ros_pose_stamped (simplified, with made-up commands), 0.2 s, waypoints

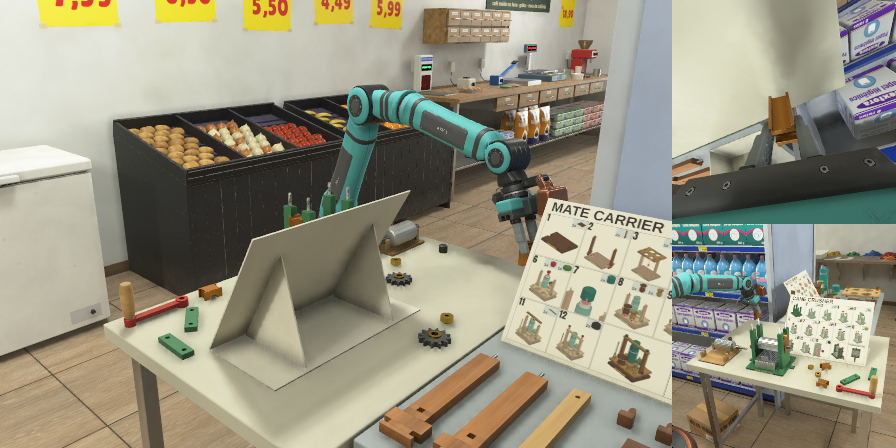R 926 121 914, 42 4 -91, -10 100 0, 29. Base. Camera 1889 -863 1401, -85 42 -31, 44 90 0
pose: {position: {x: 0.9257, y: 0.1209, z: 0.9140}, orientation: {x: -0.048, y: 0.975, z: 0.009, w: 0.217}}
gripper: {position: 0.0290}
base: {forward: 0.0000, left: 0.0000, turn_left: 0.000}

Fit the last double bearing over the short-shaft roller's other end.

pose: {position: {x: 0.9239, y: 0.1184, z: 0.9186}, orientation: {x: -0.048, y: 0.975, z: 0.009, w: 0.218}}
gripper: {position: 0.0187}
base: {forward: 0.0000, left: 0.0001, turn_left: 0.000}
